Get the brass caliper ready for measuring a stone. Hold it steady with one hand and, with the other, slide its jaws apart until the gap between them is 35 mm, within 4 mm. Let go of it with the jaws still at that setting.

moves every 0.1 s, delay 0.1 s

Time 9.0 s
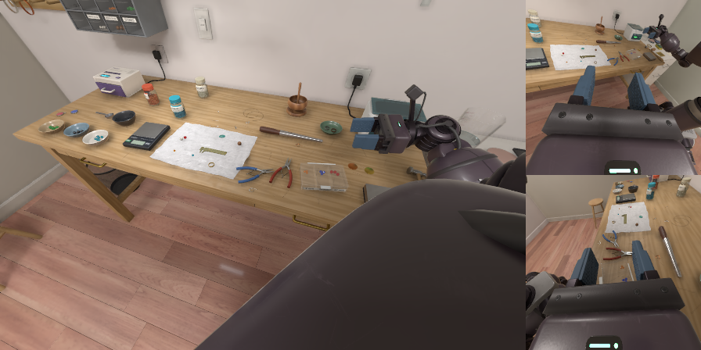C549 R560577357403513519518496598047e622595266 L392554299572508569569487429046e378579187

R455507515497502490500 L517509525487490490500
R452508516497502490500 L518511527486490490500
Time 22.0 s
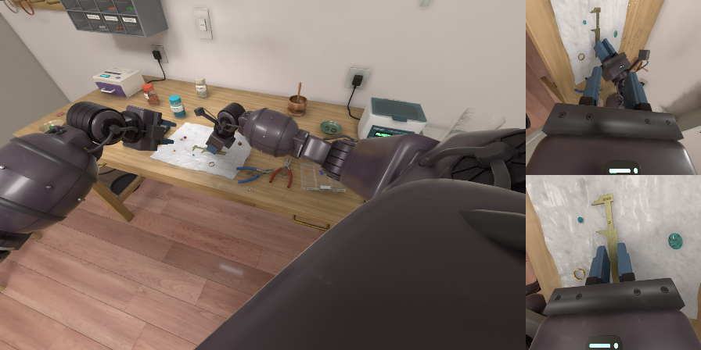C549 R457623391448584515528500596015e555588341 L436584365528564571523423560036e396570252

hold
hold
R500501500500500499511
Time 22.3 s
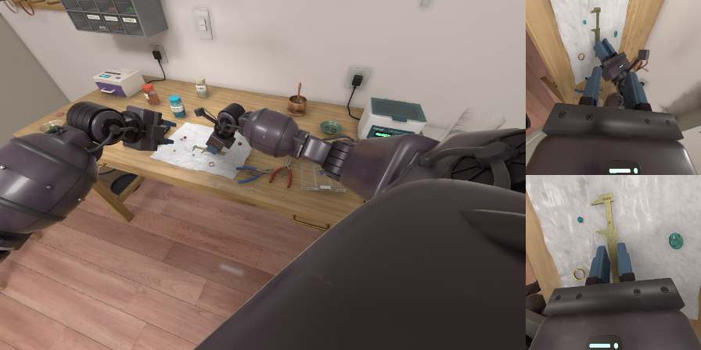C549 R456623391448584515529500596015e555588341 L436584365528564571523423560036e396570252

hold
hold
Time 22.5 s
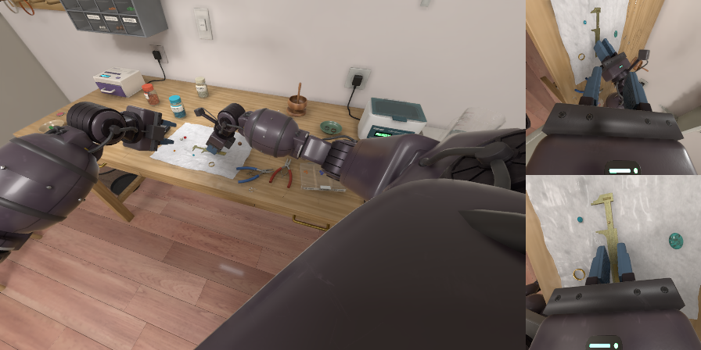C549 R456623391449584516529500596015e555588341 L436584365528564571523423560036e396570252

hold
hold
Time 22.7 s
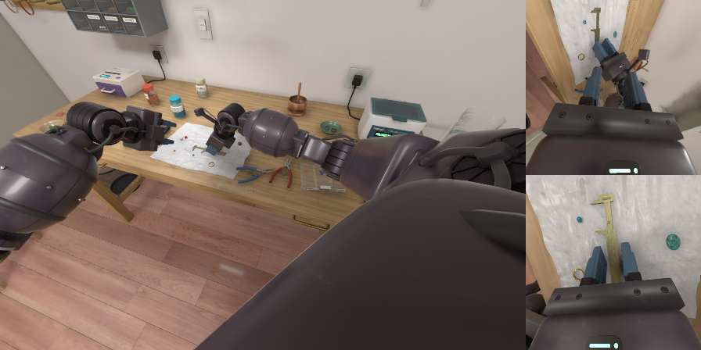C549 R456623391449584516529500596026e555588341 L436584365528564571523423560036e396570252

hold
hold
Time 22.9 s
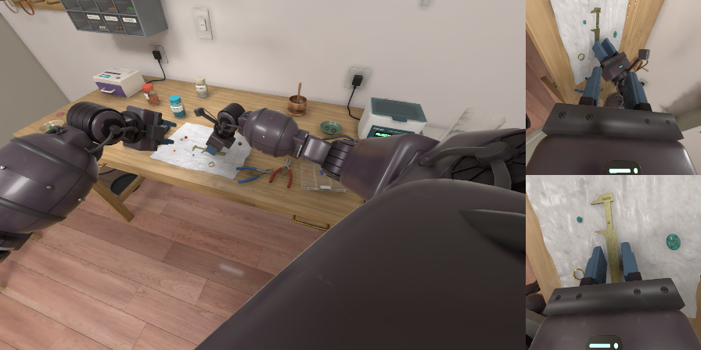C549 R457623391449584516529500596026e555588341 L436584365528564571523423560036e396570252

hold
hold
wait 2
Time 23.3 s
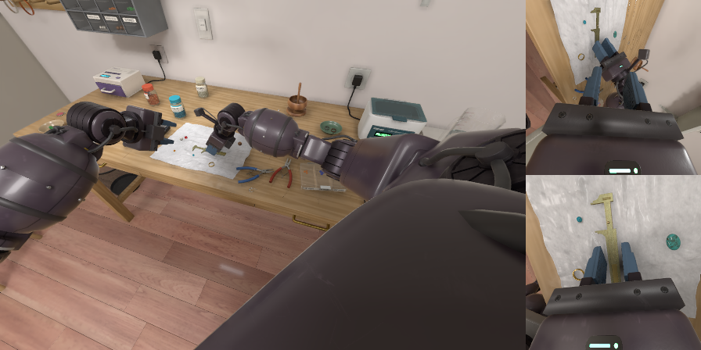C549 R457623391449585516529500596026e555588341 L436584365528564571523423560036e396570252

hold
hold
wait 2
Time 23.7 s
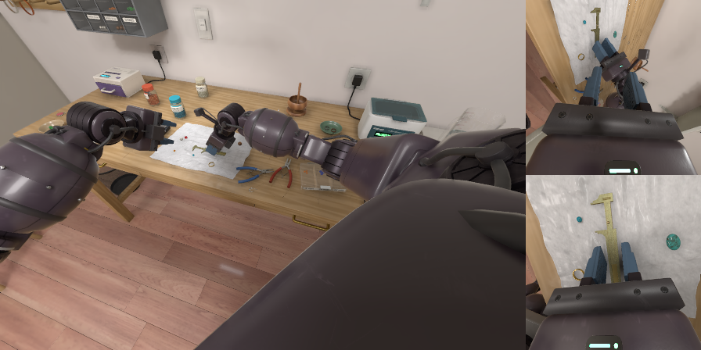C549 R457623391449585516529500596026e555588341 L436584365528564571523423560036e396570252

hold
hold
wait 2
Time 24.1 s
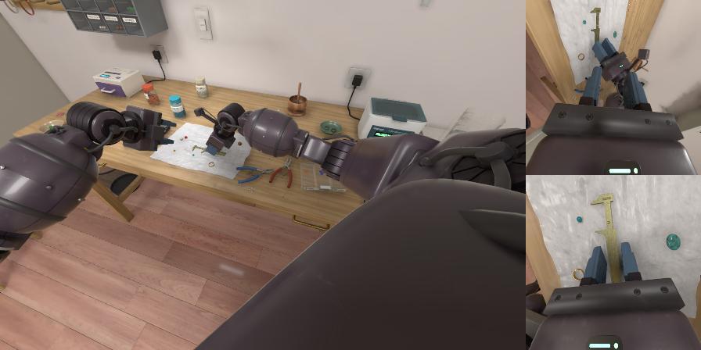C549 R457623391449585515529500596026e555588341 L436584365528564571523423560036e396570252

hold
hold
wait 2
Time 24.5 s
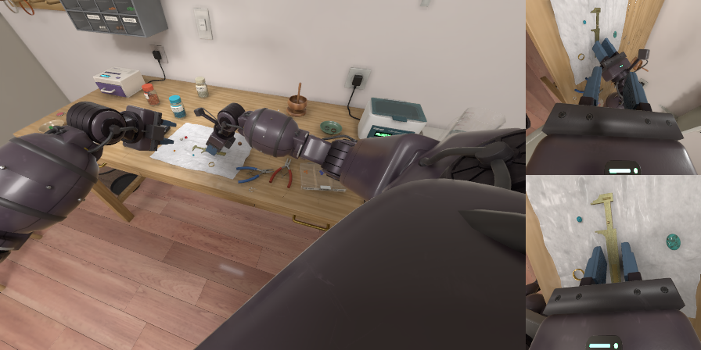C549 R457623391449585515529500596026e555588341 L436584365528564571523423560036e396570252

hold
hold
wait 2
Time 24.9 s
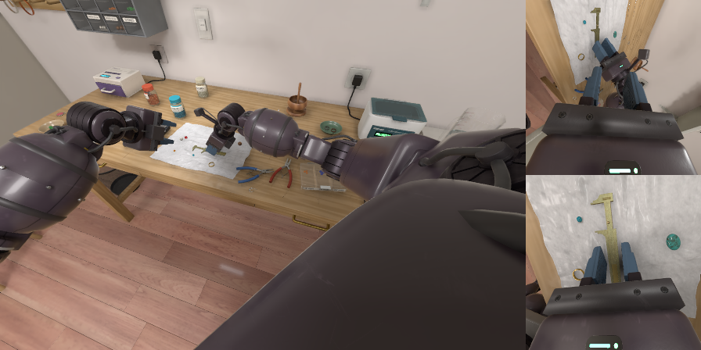C549 R457623391449585515529500596026e555588341 L436584365528564571523423560036e396570252

hold
hold
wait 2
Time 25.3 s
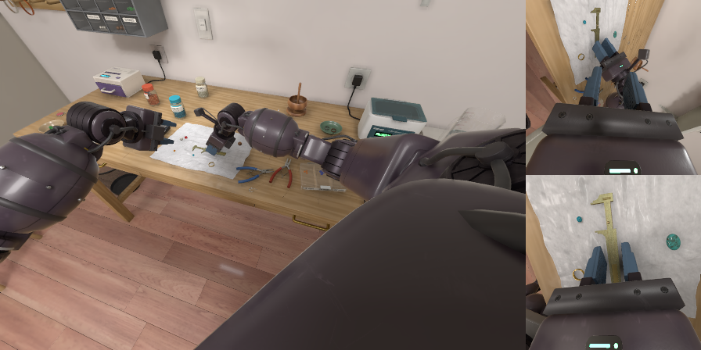C549 R457623391449585515529500596026e555588341 L436584365528564571523423560036e396570252

hold
hold
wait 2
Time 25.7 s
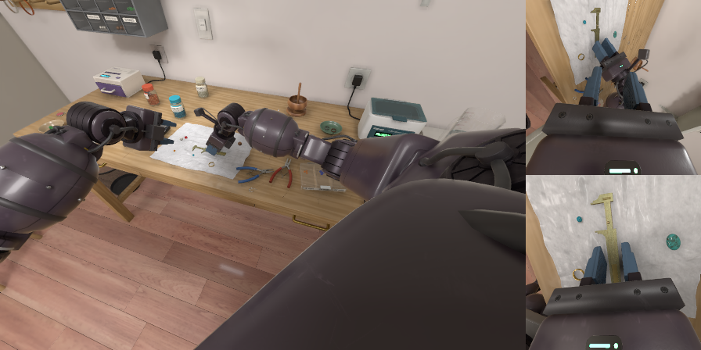C549 R457623391449585515529500596026e555588341 L436584365528564571523423560036e396570252

hold
hold
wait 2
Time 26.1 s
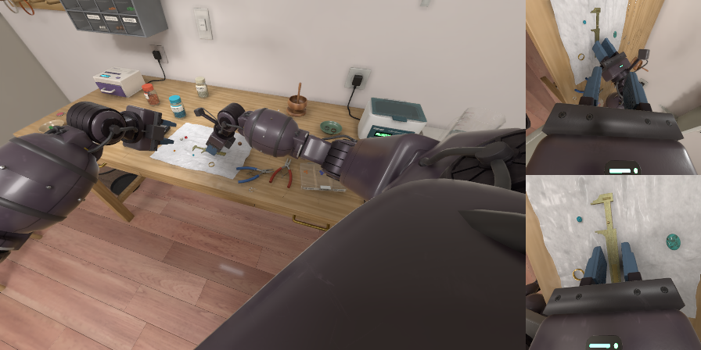C549 R457623391449585515529500596026e555588341 L436584365528564571523423560036e396570252

hold
hold
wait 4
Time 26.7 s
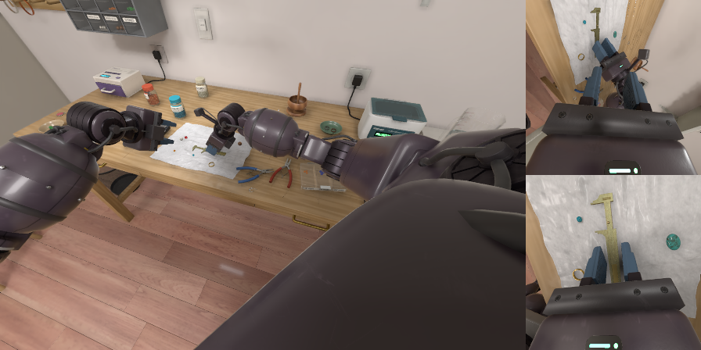C549 R457623391449585515529500596026e555588341 L436584365528564571523423560036e396570252

hold
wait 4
R501497500
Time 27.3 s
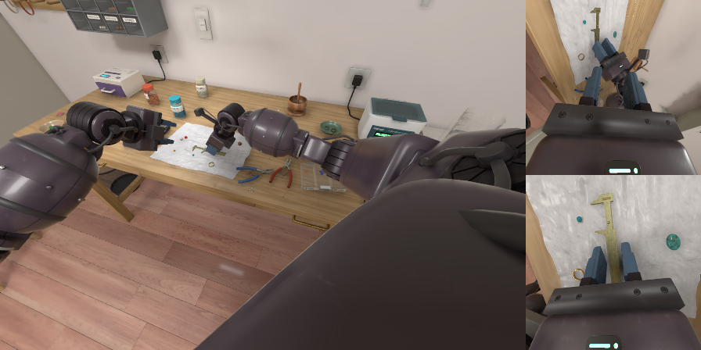C549 R457623391449585515529500596026e555588341 L436584365528564571523423560036e396570252

R501491500
R504480499
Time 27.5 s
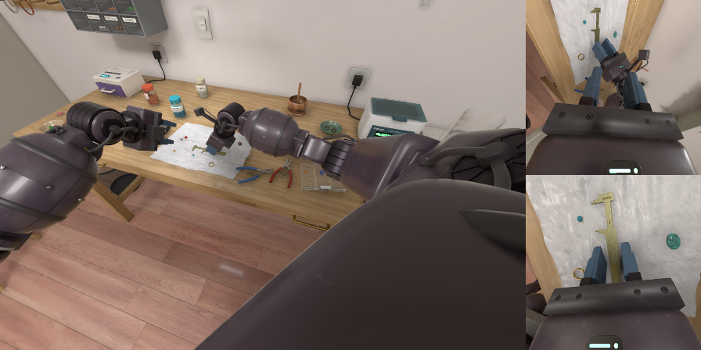C549 R457622390449585515529500596026e555587341 L436584365528564571523423560036e396570252

R507468498
R511461497
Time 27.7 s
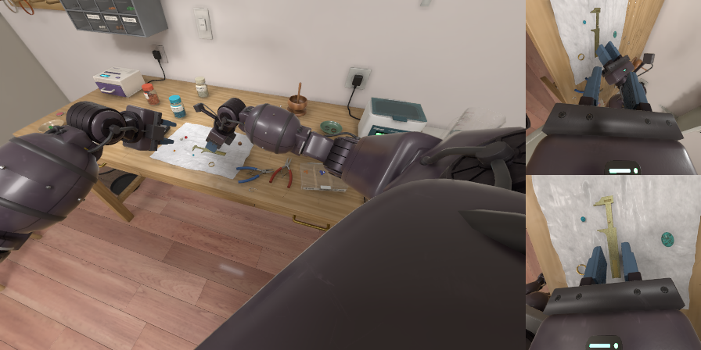C549 R458617390449585516529500596026e556586342 L436584365528564571523423560036e396570252

R513460496
R513467496
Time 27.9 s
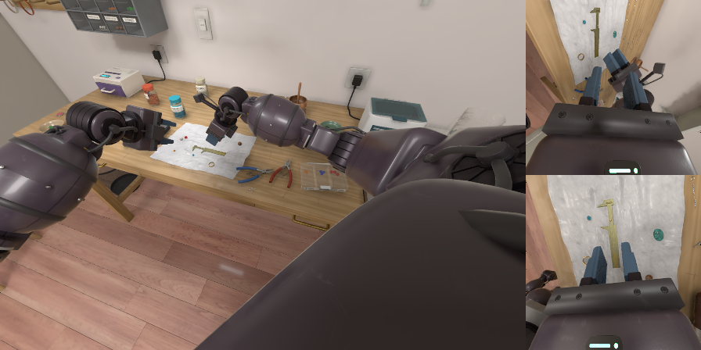C549 R460608390449585516528499596026e559583344 L436584365528564571523423560036e396570252

R510476497
R506487499
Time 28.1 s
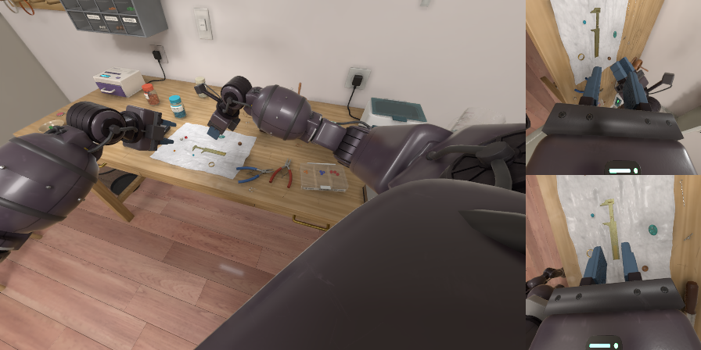C549 R463601389449585516528499596026e562581346 L436584365528564571523423560036e396570252

hold
R500499500
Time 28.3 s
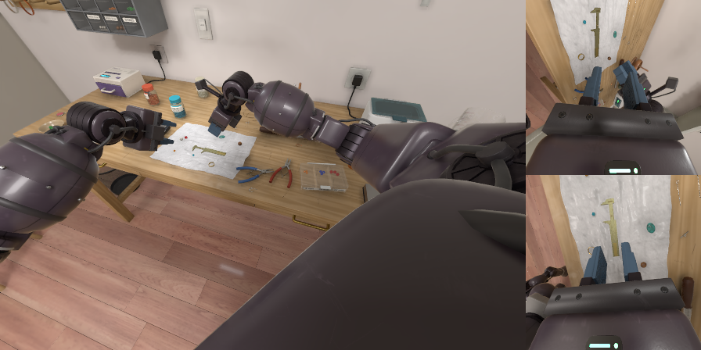C549 R464599389449585515528500596026e563579346 L436584365528564571523423560036e396570252

hold
hold
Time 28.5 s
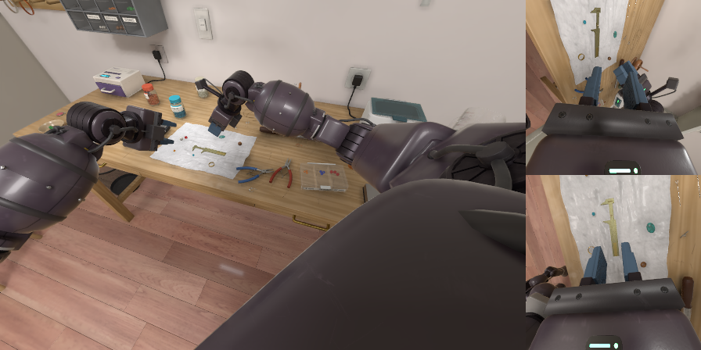C549 R464599388449585515528500596026e563579346 L436584365528564571523423560036e396570252

hold
hold
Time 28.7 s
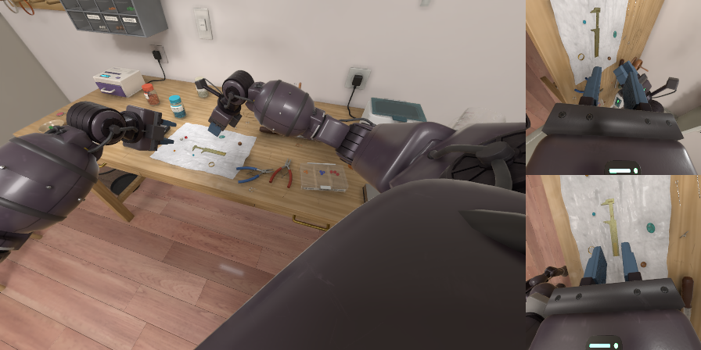C549 R464599388449585515528500596026e563579346 L436584365528564571523423560036e396570252

hold
hold
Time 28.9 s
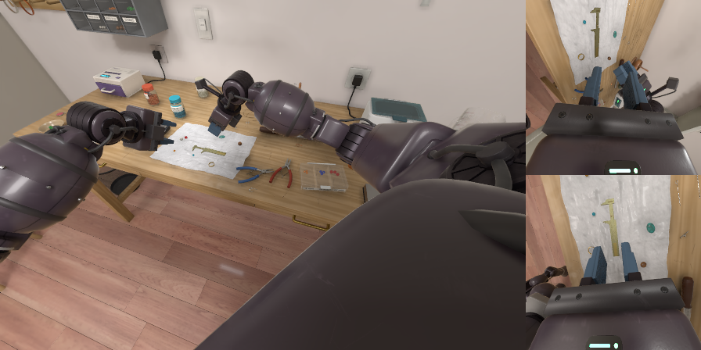C549 R464599388449585515528500596026e563579346 L436584365528564571523423560036e396570252

hold
hold
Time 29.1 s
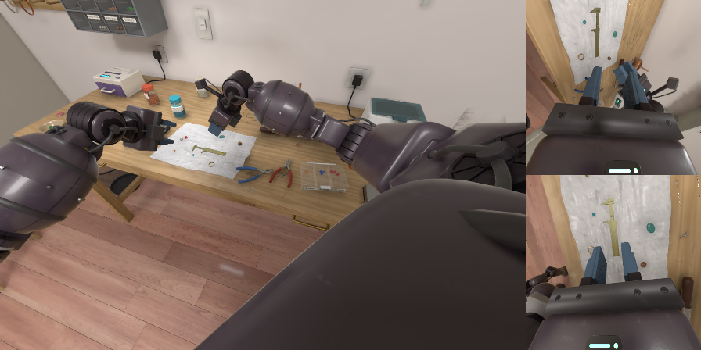C549 R464599388449585515528500596026e563579346 L436584365528564571523423560036e396570252

hold
hold
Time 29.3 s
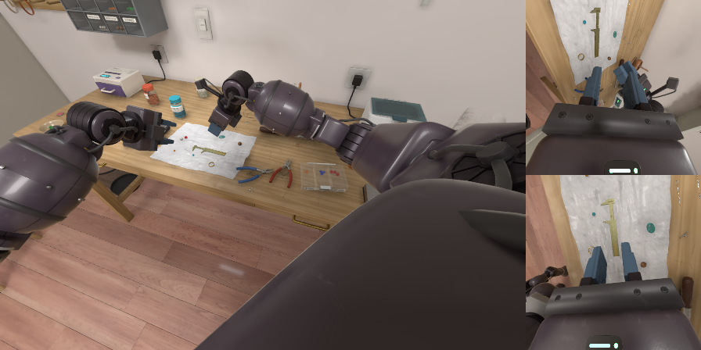C549 R464599388449585515528500596026e563579346 L436584365528564571523423560036e396570252

done
